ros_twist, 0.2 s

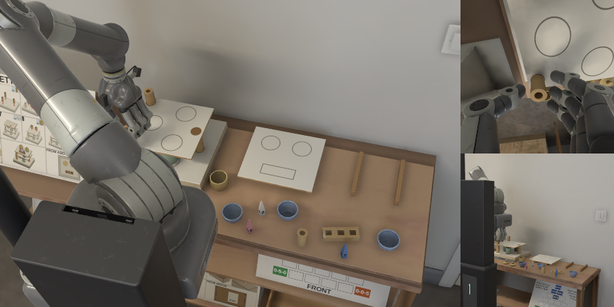R 491 285 183, -15 0 -99, -26 -97 4, 42, tips 0 -33 176, 30 31 178, 0 32 178, -30 30 178. Camera -404 -336 1302, 60 21 -77, 25 -97 -7

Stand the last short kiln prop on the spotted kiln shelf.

twist: {linear: {x: -0.003, y: 0.002, z: 0.095}, angular: {x: 0.00, y: 0.00, z: 0.00}}
gripper: {position: 0.044}
thumb: {thumb_x: 0.000, thumb_y: 0.000, thumb_z: 0.000}
index: {index_x: 0.000, index_y: 0.000, index_z: 0.000}
middle: {middle_x: 0.000, middle_y: 0.000, middle_z: 0.000}
ring: {ring_x: 0.000, ring_y: 0.000, ring_z: 0.000}
